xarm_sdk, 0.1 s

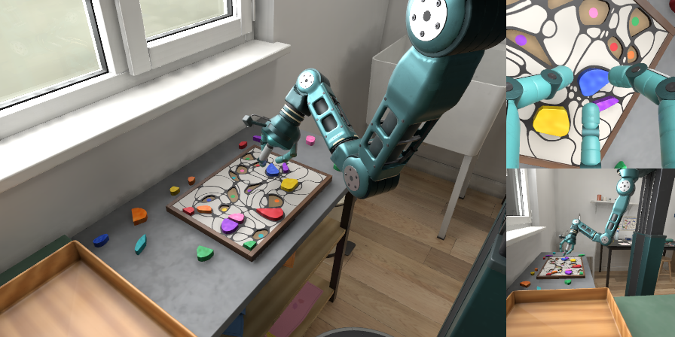R 470 -136 871, 41 -12 -90, 1 -99 14, 38, tips 0 -27 153, 24 14 152, -24 14 153. Base. Camera -17 576 1447, 49 -65 -58, -80 -60 -1
arm.set_servo_cartesian([470.0, -136.4, 870.9, 171.0, -23.8, 4.5])
arm.set_gripper_position(219)
arm.move_thumb(0.0, -27.5, 152.6)
arm.move_index(23.7, 13.7, 152.2)
arm.move_middle(-23.6, 13.6, 152.6)
base.move(0.0, 0.0, 0.0)

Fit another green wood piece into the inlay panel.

arm.set_servo_cartesian([488.4, -189.2, 876.4, 156.6, -24.8, 19.6])
arm.set_gripper_position(220)
arm.move_thumb(0.0, -27.4, 152.7)
arm.move_index(24.2, 13.6, 152.3)
arm.move_middle(-24.1, 13.5, 152.7)
